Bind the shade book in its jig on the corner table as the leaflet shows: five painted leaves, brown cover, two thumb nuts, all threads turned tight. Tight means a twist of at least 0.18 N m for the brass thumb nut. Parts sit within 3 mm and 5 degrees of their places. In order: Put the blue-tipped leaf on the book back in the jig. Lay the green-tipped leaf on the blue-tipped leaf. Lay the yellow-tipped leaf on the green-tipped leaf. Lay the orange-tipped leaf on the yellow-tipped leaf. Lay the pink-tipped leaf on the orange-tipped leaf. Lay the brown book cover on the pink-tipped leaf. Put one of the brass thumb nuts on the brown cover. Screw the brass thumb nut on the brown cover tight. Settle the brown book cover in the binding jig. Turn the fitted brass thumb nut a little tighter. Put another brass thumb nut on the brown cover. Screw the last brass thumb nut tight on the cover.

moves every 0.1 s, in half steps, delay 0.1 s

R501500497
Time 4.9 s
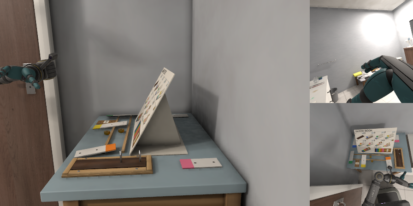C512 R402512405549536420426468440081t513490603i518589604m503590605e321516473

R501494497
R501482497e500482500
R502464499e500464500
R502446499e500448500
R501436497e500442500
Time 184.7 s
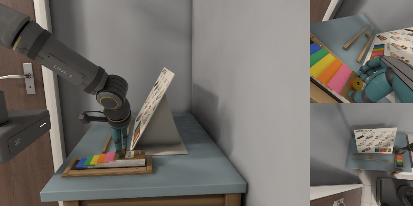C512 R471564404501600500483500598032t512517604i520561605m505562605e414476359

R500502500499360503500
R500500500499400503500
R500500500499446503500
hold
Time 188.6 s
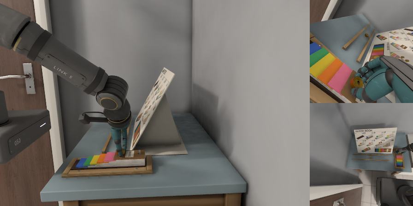C512 R471564404500600500505500600016t511524604i520554605m505552604e411473358

hold
R500500500500514500500
R500500500500530500500
R500500500500544500500
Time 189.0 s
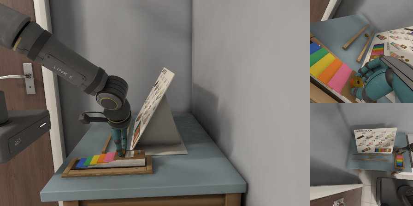C512 R471564404500600500508500600016t511524604i520554605m505552604e410472358

R500500500500544500500
R500500500500532500500
hold
R500500500500506500500
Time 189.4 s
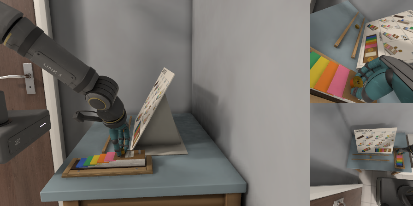C512 R471564404500600500530500595016t511524604i520554605m505551604e407469358

hold
hold
R500500500500516500500
R500500500500532500500t508525490i498486495m499491496
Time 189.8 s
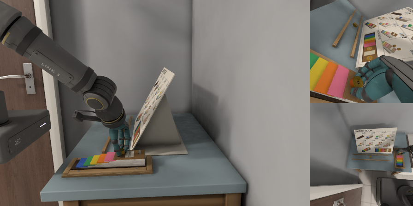C512 R471564404500600500532500595016t511524604i520554605m505551604e407469358

R500500500500544500500
R500500500500544500500t508523492i498487496m500492497
R498500501500532500500t507525490i498486495m500491496
Rm500492497
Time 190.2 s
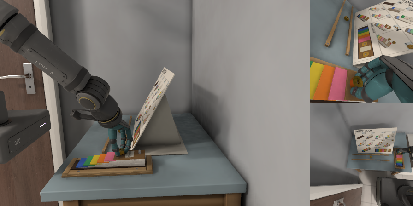C512 R471564404500600500553500585016t513524604i520554605m505551604e405465360

hold
hold
R499502503500494500500t505519493i498489496m500494497
R499502503500482500500t502507498i499496499m500498499
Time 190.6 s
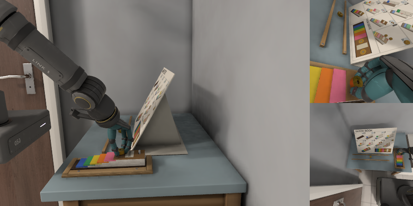C512 R471564404500600500557500582016t513524604i521555605m505551604e404464360

R499502503500448500500t500499500i500501500m500501500
R499502503500410500500t500499500i500501500
R496502501500382500500t500499500i500502500m500502500
R498502501500372500500t500499500i500502500m500503500
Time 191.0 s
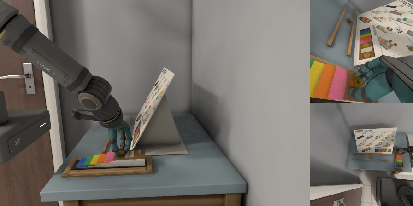C512 R471564404501600500528500596020t514521604i521556605m504552605e409471358

R497502499500370500500t499495500i500506500m500507500
R499502498498376501500t498494500i500507500m501509500
R499502498498410501500i500507500m501507500
R500502500498450501500t498496500i499505500m501503501
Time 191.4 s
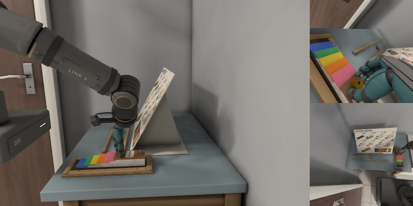C512 R470564404501600500457500590031t513518604i520562605m505560605e420481362

Rt498497500
hold
Rt499500500i500499500
Rt501506500i500498500m500497500
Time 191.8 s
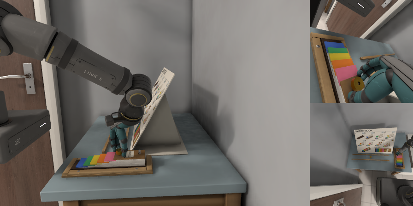C512 R470564404500600500445500584036t512515604i519565605m505561605e421481364

Rt502516497i500493499m500493498
Rt503525493i499489498m500489496
Rt502525492i499487498m499488496
R500502500501504502500t502521493i499489498m499490497
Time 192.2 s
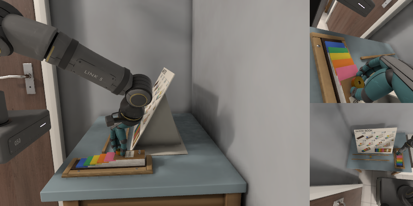C512 R471564404500600500445500584019t513525603i519557604m505556604e421481364

R498502501501526502500t502520493m499489497
R499502503500552500500t502522492m500488496
R499502503500574500500
R500502500500578500500
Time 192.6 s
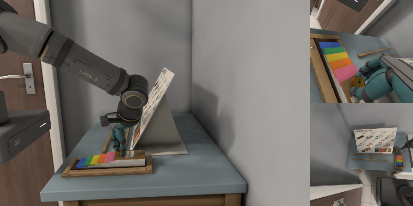C512 R470564404500600500466500594017t512525603i520556604m505554604e417479361

R500502500500558500500
R500502500500532500500
hold
Rt506522491
